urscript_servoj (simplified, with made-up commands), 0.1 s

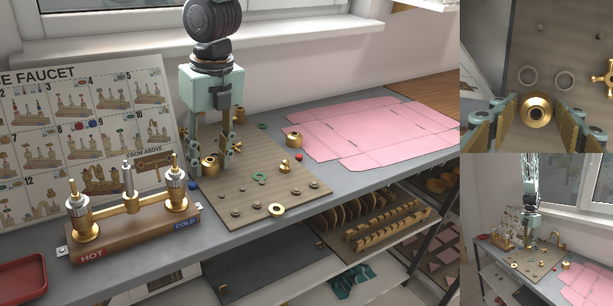R joints -25 56 106 0 18 24, 712 313 816, 0 0 -100, 0 -100 0, 58. Torso joints 231. Camera 109 617 1303, 71 -42 -56, -48 -87 5
servoj([-0.4297, 0.9736, 1.8515, 0.0028, 0.3194, 0.4273])
rq_move(171)
set_torso([0.231])

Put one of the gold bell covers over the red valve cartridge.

rq_move(192)
